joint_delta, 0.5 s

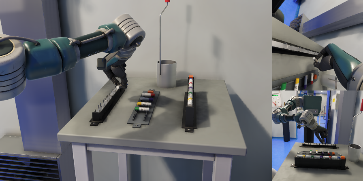R joints 64 25 -67 80 105 -75 -105, 540 62 940, 29 37 -88, -78 62 0, 0, tips 15 36 124, 16 58 126, 6 44 68, -10 41 60, -21 40 54. Torso joints 724. Base. Camera 626 -780 1214, -4 94 -33, 100 4 -3

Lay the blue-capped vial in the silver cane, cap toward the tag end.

R528380481371529365328500t501506498i501495498m500500500r500500500l500500500 B500500500
